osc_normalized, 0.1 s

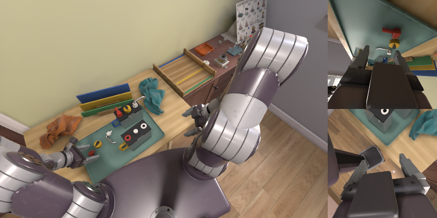R 243 -233 1131, 20 54 -82, 94 -35 0, 94. L 324 256 1003, 26 -47 -84, 88 48 0, 72. Base. Camera 5 -24 1750, 49 -19 -85, -36 -93 0

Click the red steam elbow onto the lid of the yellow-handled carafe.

[0.000, 0.000, 0.000, 0.000, 0.000, 0.000, -1.00, 0.002, 0.057, -0.042, 0.047, 0.015, -0.002, -0.53, 0.000, 0.000, 0.000]
